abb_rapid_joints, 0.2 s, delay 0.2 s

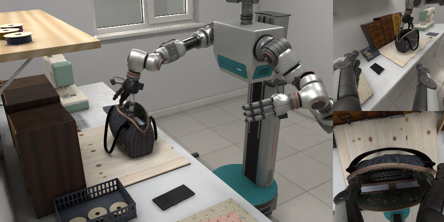R joints 81 -13 -73 49 55 -89 147, 746 78 955, 32 -2 -95, 1 -100 2, 110, tips 0 -66 144, 23 102 129, 0 62 146, -23 102 129. L joints -26 37 65 133 107 -71 43, 406 507 1043, 81 -52 -25, -58 -77 -28, 126, tips 0 76 145, 23 -74 147, 0 -74 147, -23 -74 147. Torso joints 648. Base. Camera 1099 1370 1529, -36 -84 -41, -91 41 -4
T_ROB_R: MoveAbsJ [81.3,-12.8,-72.9,48.7,54.5,-89.2,146.9], vmax, fine, tool0;
T_ROB_R: g_MoveTo 109.9;
T_ROB_R: Set_thumb [0.0,-65.7,144.0];
T_ROB_R: Set_index [23.0,102.5,129.0];
T_ROB_R: Set_middle [0.0,61.9,146.3];
T_ROB_R: Set_ring [-23.0,102.5,129.0];
T_ROB_L: MoveAbsJ [-26.1,37.1,65.0,132.9,106.9,-71.1,43.3], vmax, fine, tool0;
T_ROB_L: g_MoveTo 126.1;
T_ROB_L: Set_thumb [0.0,75.8,144.9];
T_ROB_L: Set_index [23.0,-74.1,146.5];
T_ROB_L: Set_middle [0.0,-74.1,146.5];
T_ROB_L: Set_ring [-23.0,-74.1,146.5];
Set_torso [647.6];
Set_base [0.0,0.0,0.0];

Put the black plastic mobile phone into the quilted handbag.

T_ROB_R: MoveAbsJ [81.8,-6.5,-69.8,67.5,52.1,-96.7,153.8], vmax, fine, tool0;
T_ROB_R: g_MoveTo 107.3;
T_ROB_R: Set_thumb [0.0,-63.3,144.6];
T_ROB_R: Set_index [23.0,102.3,129.1];
T_ROB_R: Set_middle [0.0,61.5,146.4];
T_ROB_R: Set_ring [-23.0,102.3,129.1];
Set_base [0.0,-0.2,0.0];
